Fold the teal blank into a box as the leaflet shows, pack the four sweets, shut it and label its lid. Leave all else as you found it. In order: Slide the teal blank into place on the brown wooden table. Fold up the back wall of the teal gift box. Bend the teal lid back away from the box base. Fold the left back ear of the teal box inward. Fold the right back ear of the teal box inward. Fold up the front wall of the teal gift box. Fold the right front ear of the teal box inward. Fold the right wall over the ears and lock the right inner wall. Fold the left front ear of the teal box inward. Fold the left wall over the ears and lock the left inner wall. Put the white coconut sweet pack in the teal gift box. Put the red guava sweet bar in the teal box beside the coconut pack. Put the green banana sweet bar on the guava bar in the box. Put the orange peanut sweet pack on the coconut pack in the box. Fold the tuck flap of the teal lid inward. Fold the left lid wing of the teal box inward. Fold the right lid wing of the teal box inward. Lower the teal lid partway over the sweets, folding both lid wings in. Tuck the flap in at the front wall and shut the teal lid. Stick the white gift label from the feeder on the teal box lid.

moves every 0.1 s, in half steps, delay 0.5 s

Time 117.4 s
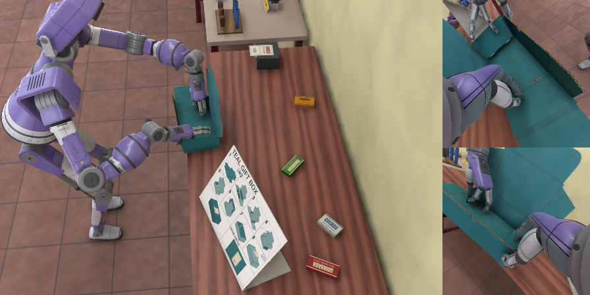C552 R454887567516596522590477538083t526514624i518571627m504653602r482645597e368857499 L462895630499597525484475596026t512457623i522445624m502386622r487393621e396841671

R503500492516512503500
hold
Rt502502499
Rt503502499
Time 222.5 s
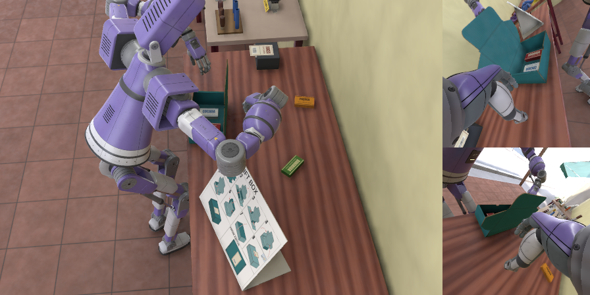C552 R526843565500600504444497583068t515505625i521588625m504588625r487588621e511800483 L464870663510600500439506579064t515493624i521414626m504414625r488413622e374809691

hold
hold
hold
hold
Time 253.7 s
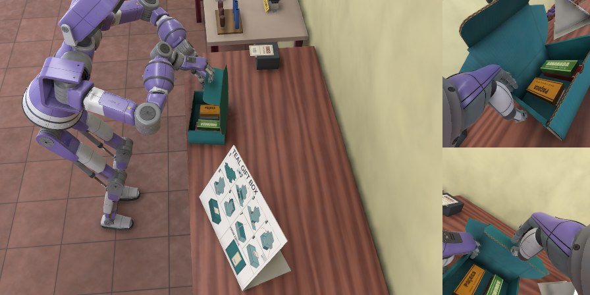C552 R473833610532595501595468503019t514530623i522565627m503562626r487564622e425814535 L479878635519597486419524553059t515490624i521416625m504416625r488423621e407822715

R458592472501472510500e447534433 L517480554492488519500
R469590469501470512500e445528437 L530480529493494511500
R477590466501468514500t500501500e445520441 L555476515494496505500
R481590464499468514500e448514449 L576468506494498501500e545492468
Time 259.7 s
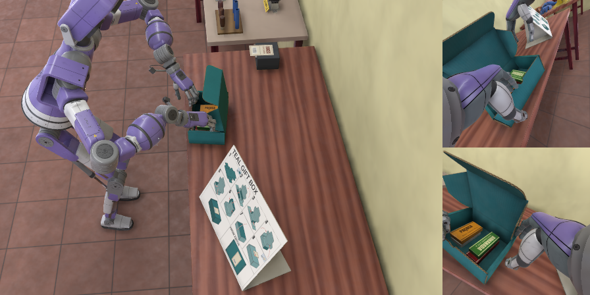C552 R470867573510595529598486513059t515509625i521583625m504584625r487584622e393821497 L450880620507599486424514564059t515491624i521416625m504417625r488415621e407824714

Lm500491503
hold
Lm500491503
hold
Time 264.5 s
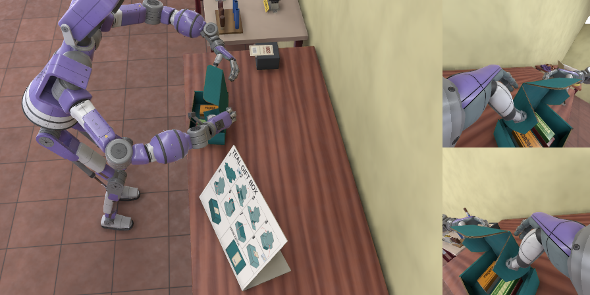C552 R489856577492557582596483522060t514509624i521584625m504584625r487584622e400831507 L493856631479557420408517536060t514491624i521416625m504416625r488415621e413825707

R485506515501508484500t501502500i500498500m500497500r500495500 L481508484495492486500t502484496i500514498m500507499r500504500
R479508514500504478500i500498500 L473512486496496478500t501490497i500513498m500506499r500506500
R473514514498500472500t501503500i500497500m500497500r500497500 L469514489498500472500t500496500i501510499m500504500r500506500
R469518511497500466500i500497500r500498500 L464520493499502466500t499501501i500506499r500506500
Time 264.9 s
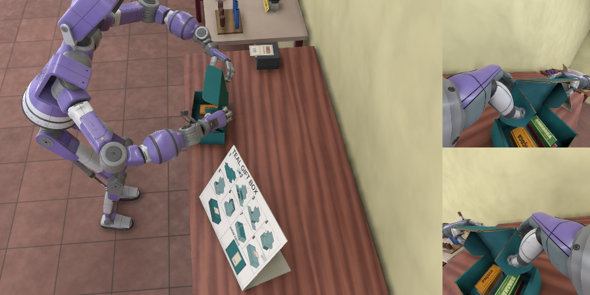C552 R486857580504557582596476512044t514519624i521576625m504579625r487576622e396831503 L489857628492557418406524526043t514481624i521424625m504421625r488424621e408826712

R469520507497500462500t501496501i500502500r500503500 L464524495497502464500t498505502i500503500m500500501
R470524503497500462500t501494501 L464528497497502462500t498506502i500501500m500499501
R470528501497500462500t501494501 L466532499497502462500t499506501i501500500m500498501
R472528500497500462500t501496501 L470532499497502462500t500505501e438586445
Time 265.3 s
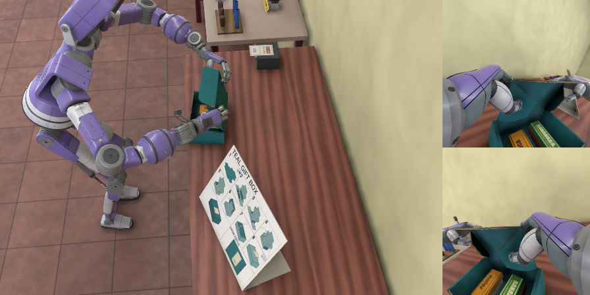C552 R483858583517555582593462505032t514525623i521571625m504574625r487570622e389836502 L486858626506554416409538518015t516463621i520433624m504433623r488431622e401834714

R474532500499500462500i500500501 L472534500497500462500t500504501i500501500m500498501e445576437
R476534500499502460500t501500501 L474536500497500462500i500501500e450568429
R478534500497502460500 L476538500497500462500e458558426
R480536500497500462500t500502500 L480540500497500462500t501501500e472546429
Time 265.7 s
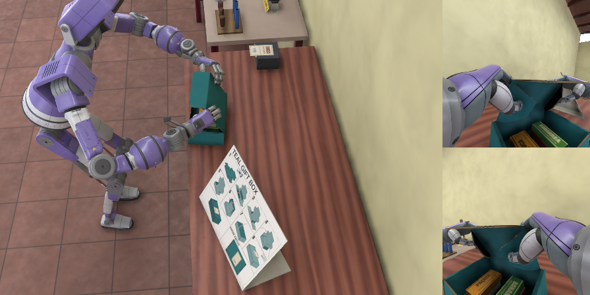C552 R477862585531550581579439507036t515521624i521572625m504572625r487572622e375858513 L479862626520550415423561518021t514469623i521432625m504433624r488435621e387853707

Rt500503499 Li500502500e487524459
R504494498501500508500 L504498498499502508500
R517474491500498528500t500503499i500499499 L516478503506504529500
R520468482495492534500 L523472514511508533500
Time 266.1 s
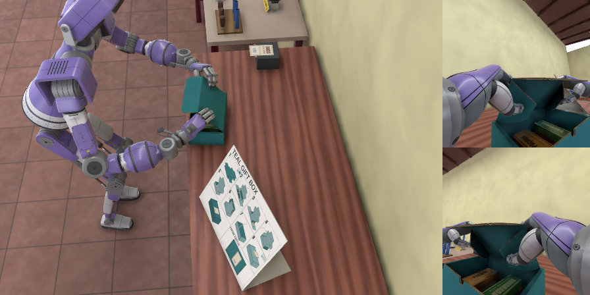C552 R472868585545541580559420508040t515518625i521573626m504572625r487573622e365872533 L474867626532541415442580517028t513474624i521430625m504431625r488435622e377867694

R520472474489486531500t500503500 L524474522516514529500
R519476469484480525500t500503500e556428410 L524478528520520522500t501500500
R515482471478476518500e558432431 L520484528525524516500
R510490475477472512500t499503499 L512488523525528510500
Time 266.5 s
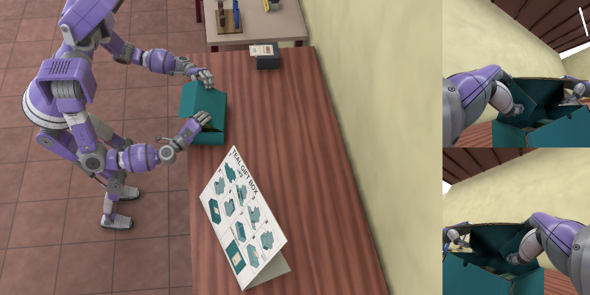C552 R470871585548537579551415508039t515519625i521573626m504572625r487573622e364874536 L473870626536536414451586516030t514475624i521429625m504431625r488435622e376869691

R505496484481478508500 L507494517520522504500i500503500
R501498492492490503500t500502500
R498498498 L500500504502504500500t500502501i500499500m500497500r500492500
Lt500503500i499499499
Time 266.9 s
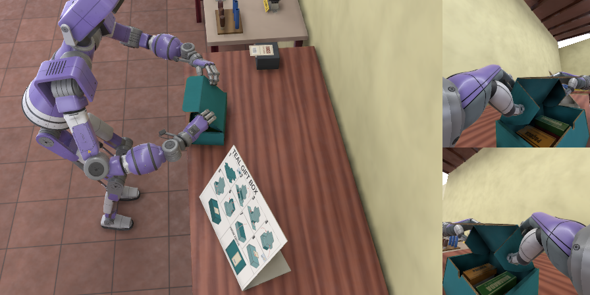C552 R474865579528554579568430523037t515521625i521572625m504572625r487573622e376858514 L478865631516554417436570533031t515476624i521428626m504431626r488435622e390852707

Li499499499
Rt501500500
Rt501499500
hold
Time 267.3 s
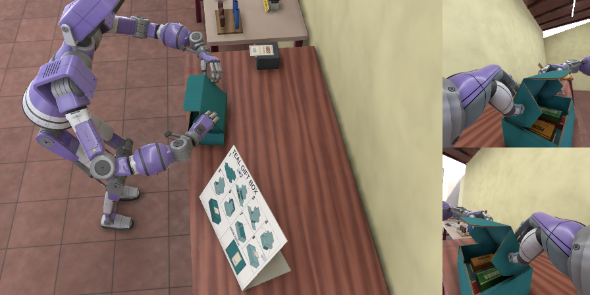C552 R475864576516563576567437538034t514523624i521572625m504572625r487573622e381854512 L478864634504563422439563548031t515476624i521429626m504431626r488435622e395848708

R498500504500498500500t501499500 L500500498
Rt501499500
L498500498
R498500502t501499500
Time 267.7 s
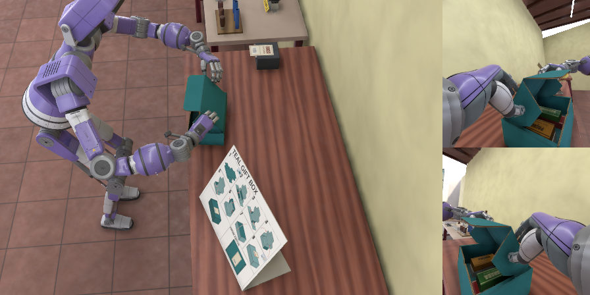C552 R474864576516563576567437538035t515522624i521572625m504572625r487573622e381854512 L478864634504563422439563548036t515479624i521427625m504428626r488427622e395848708

Ri500500501 L500500500
Li501501500
L500498502t500502500i501499500m500498500r500498500
L503488516508492505500t500507500i500493500m500493500r500492500
L505474535517484510500t500513500i500488500m500487500r500487500
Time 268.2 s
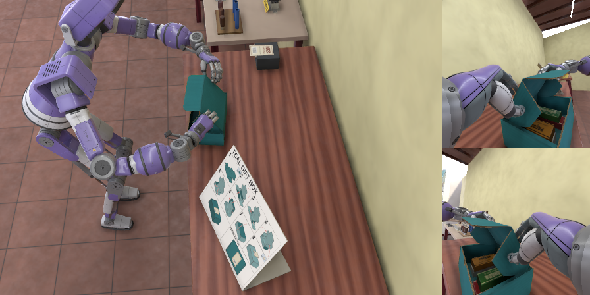C552 R474864576515563576567437539036t515521624i521572625m504572625r487573622e381854512 L478864633504563422439563548036t515479624i520427625m504428626r488427622e395848708

L497464532521480512500t500516500i500484500m500484500r500485500e489426561
L485460515521480514500t500518500i500483500m500483500r500483500e489416559
Ri500499499 L474456504521478514500t500516500i500487500m500484499r500484500
Rt501500500 L466454499521478514500i500490500
L462452499521478516500m500495500
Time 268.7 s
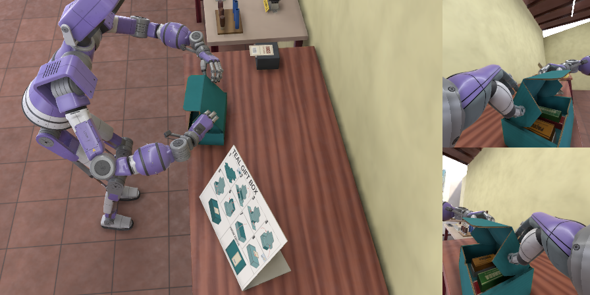C552 R474864576515563576567437539037t515521624i521573626m504572625r487573622e381854512 L479863636505566425436560548044t515483624i521423625m504423626r488422622e394843712

Ri499498500 L460450501523476516500
L464454497523476516500
L471462489521476514500
Rt502501501i500498500 L480474472521478514500
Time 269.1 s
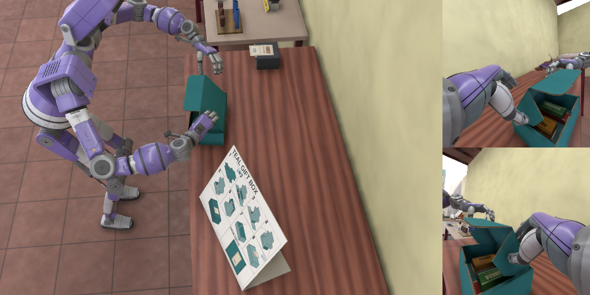C552 R474864576515563576567437539037t515521624i521573625m504572625r487573622e381854512 L475855639509578438424546546086t515504624i521403625m504402625r488401622e392824724

L486490447521478514500
L491502421521478514500
Ri501499500 L490510405523476516500e608518411
L489512399525476516500e614506385
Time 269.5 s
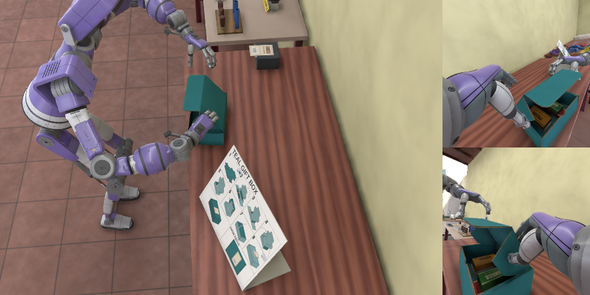C552 R474864576515563576567437539037t515521624i520573625m504572625r487573622e381853512 L467845639509588453413530538092t515507624i521400625m504400626r488399622e392815727

L487512395527474516500
Rt500500499 L488514407523476514500
L492516427519482512500
Ri500498499 L500530450513488507500
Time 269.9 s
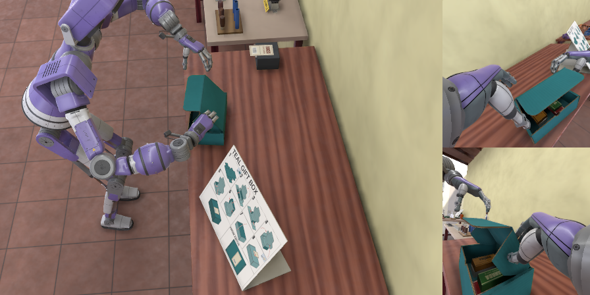C552 R474864576515563576567437539036t516521625i520572626m504572625r487573622e381853512 L464844627506594468405516527092t515507624i521400625m504400626r488399622e409818714

L510552473508494505500
L513552491
L508528499500500500500
hold
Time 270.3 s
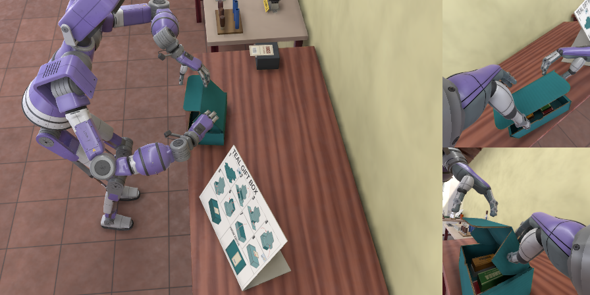C552 R474864576515563576567437539036t516521625i521573626m504572625r487573622e381854512 L462847607500599485401502511092t515507624i521400625m504400626r488399622e427818688

Rt500501500
Ri500499500
R513494493494498497500t500494500i500506500m500507500r500507500
R534488481483492492500t500486500i500514500m500512500r500512500
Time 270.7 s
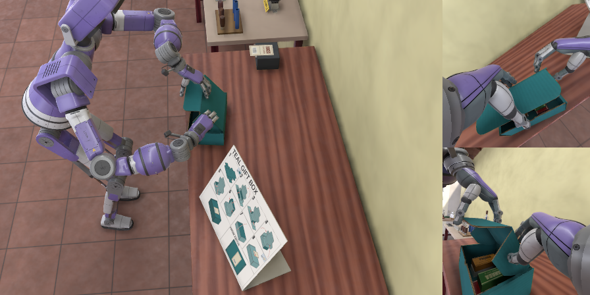C552 R474864577515563576567437539036t515521624i521572625m504572625r487573622e381854512 L463856602497599490400498507092t515507624i521400625m504399626r488399622e429822683

R546488478473488488500t500482500i500518500m500516500r500516500
R541498489469486485500t500483500i500517500m500516500r500516500 Lm500501499
R530510501469486485500t500490500i500510500
R525514508467486485500t500496500
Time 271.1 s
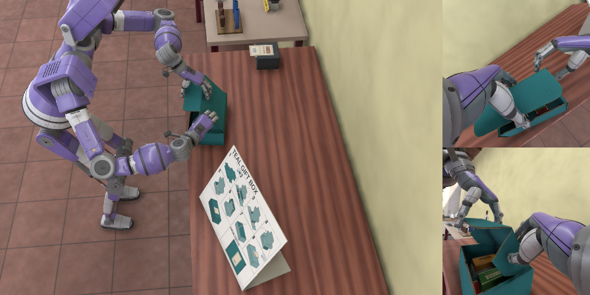C552 R475864576515564575566437540038t515520624i521573625m504574625r487574622e382853512 L463856602498599490400498507092t515507624i521400625m504399626r488399622e428822683

R525518510467486485500 Lm500501500
R525518510469486485500
R525516512469484485500 Lm500501501
R525516512467484485500
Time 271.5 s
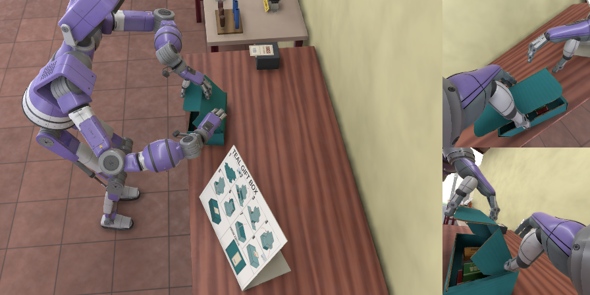C552 R483864573515577562555441559078t515500624i521594625m504593625r487593622e393847513 L463856602498599490400498507092t515507624i521400625m504399625r488399622e428822683

R525516512467484483500
R525516512467486483500
R523516514469486485500
R523516514469486485500 Lm500502500
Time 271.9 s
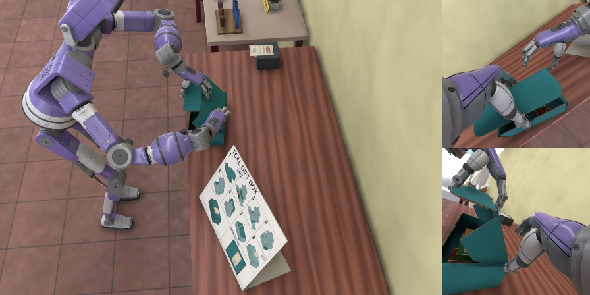C552 R489868575518587545542452577080t515499624i521594625m504594625r487595622e401843517 L463856602497599490400498507092t515507624i521400625m504399625r488399622e428822683

R522520520469486485500e528478522
R522526526469486485500
R517538540469486485500
R507554559471486485500
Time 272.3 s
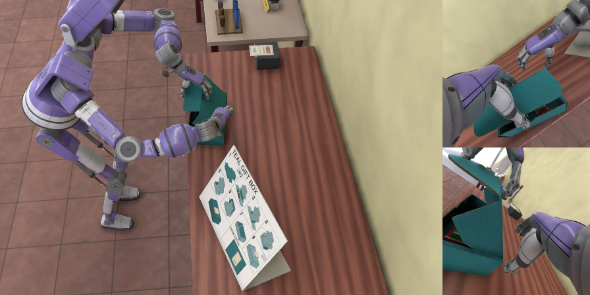C552 R494872577525593526528468591080t515499624i521594625m504594625r487595622e408839522 L463856602498599490400498507092t515507624i521400625m504399625r488399622e428822683

R498550552479490490500 L498510502499500492500
R489532529488494495500 L496524502498500478500
R489512507 L494534499499500468500e489524513
L496536498499500466500e489522511
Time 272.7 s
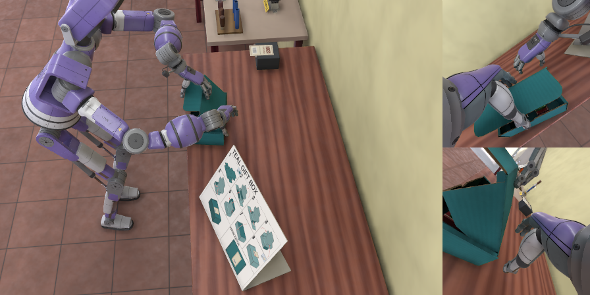C552 R499878582533594507515487598080t515499624i521594625m504594625r487595622e414836528 L463856602498599490400498507092t515507624i521400625m504400625r488399622e428822683

L500536500498500472500m500500501e487528509
Ri500499500 L506536501498500478500e485528507
L516540499499500492500
L532540499501500514500
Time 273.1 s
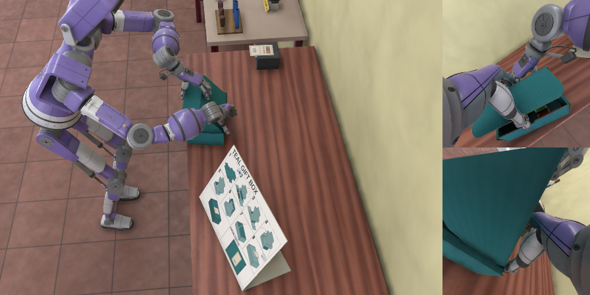C552 R498885589538593499509497600080t515499624i521595625m504594625r487595622e415839533 L463860602512599489401512507092t515507624i521400625m504400625r488399622e427825685

L532536499502500522500t501498501
Ri501500501 L520520500501500516500t501496501m499503500r500501500
Lt501494502i499503500m499505500
Lt500492502i500504501m500502500
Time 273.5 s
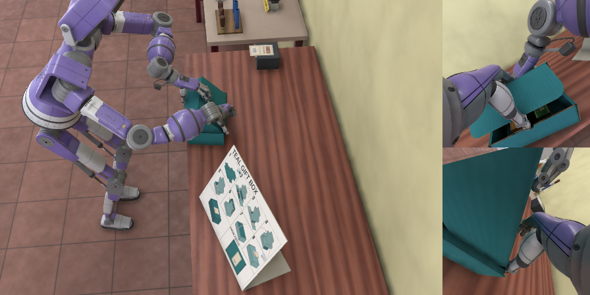C552 R498885589538593499510497599080t515499624i521594625m504594625r487595622e415839532 L465866602527596488404528507094t515508624i521399625m504399626r488399622e424830686

Ri501499500 Lt500488503i500506502m500503501r500502501
Lt500489503
Lt500492502i500507502r500503501
Ri501499500 Lr500502501
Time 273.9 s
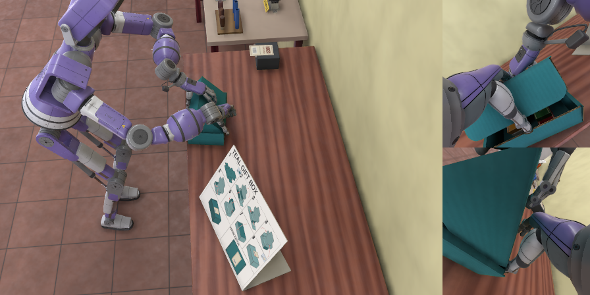C552 R498885589537593499510497599080t515499624i521595626m504594625r487595622e415839532 L469870602518598488402519507096t515511623i521398625m504397625r488397621e425829685

hold
L502510500m500504501
Ri501499500 L510512499
L518514498501500508500i499506501
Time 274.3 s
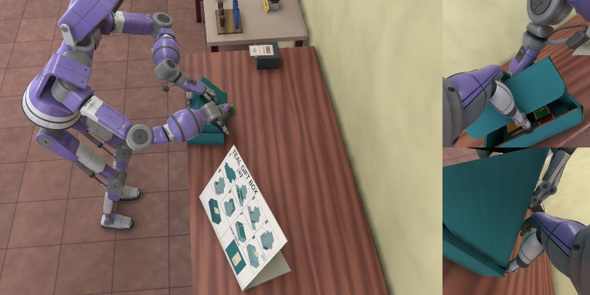C552 R498885589537593499510497599080t515499624i521595626m504594625r487595622e415839532 L469870602518598488402519507095t515507625i521397625m504396625r488397621e425829685

R502502500500500500500 L514516497501500514500
L506516499501500516500
R500500500 L502514498t501495501
hold
hold
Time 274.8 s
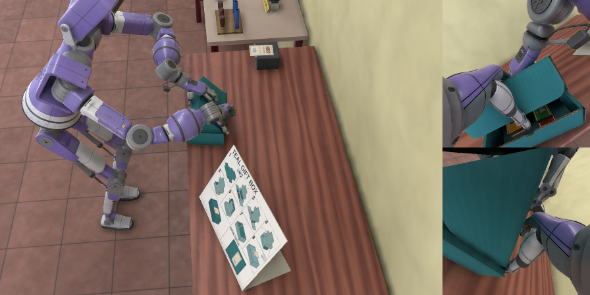C552 R498885589537593499510497599080t515499624i521594625m504594625r487595622e415839532 L471871602518598488402518507092t514506625i521399626m504398625r488398622e425830684

R506502495 L502512500501500508500t501496501
R513500491i501500500 L506514501501500510500t501498500i500502500m500501500r500501500
R517500489 L508514499501498512500t500501500i500499500m500499500r500499500
R517500491i499500500 L510512499501498512500i500499500m500499500
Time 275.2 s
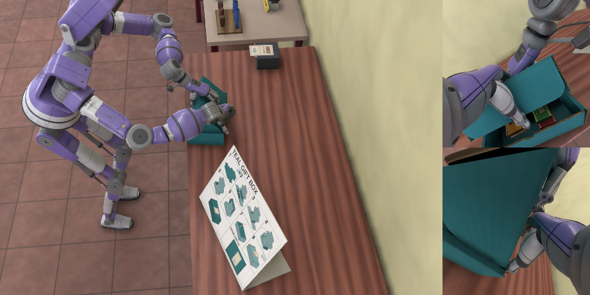C552 R498885589537593499510497599080t515499624i521594625m504594625r487595622e415839532 L472872601513598488401514507092t514506625i521399625m504397625r488398622e425829683

R511500493 L510510501501500510500t500501500m500499500r500498500
L508508501501500508500t501500500i500499500m500498500r500498500
R502500500 L500504500t501500500i500497500e504492498
L494502499
L492502501500500502500m500500501
